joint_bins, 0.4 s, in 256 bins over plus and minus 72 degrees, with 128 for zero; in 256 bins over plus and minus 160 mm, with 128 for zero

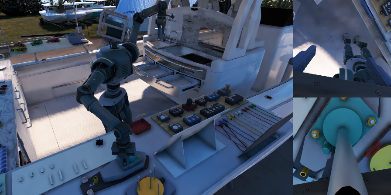R joints 96 82 -114 62 -80 74 -126, 376 -658 90, 1 0 -100, 97 25 1, 18. L joints -1 142 37 92 -32 110 -149, 312 276 535, 0 0 -100, 0 -100 0, 110. Torso joints 501. Base. Camera 689 -1257 865, -27 82 -51, 95 31 0

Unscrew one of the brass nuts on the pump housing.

124 128 132 128 127 129 207 21 128 128 128 128 128 128 128 255 128 128 128 128
